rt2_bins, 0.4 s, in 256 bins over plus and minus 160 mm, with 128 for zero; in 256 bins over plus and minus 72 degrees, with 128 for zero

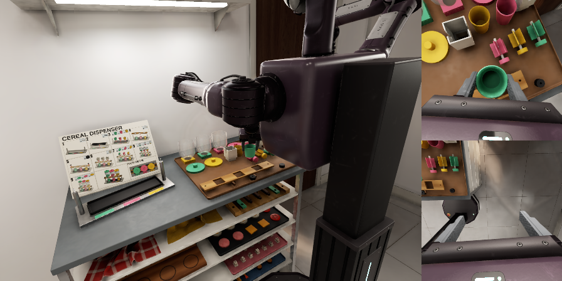R 361 -470 1210, 0 0 -100, 7 -100 0, 110. L 441 -74 919, 37 -20 -91, -47 -88 0, 56. Base. Camera -351 521 1355, 84 -40 -36, -46 -88 -8

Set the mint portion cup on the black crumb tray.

0 128 128 128 128 128 128 0 138 205 126 127 128 149 136 128 128 128
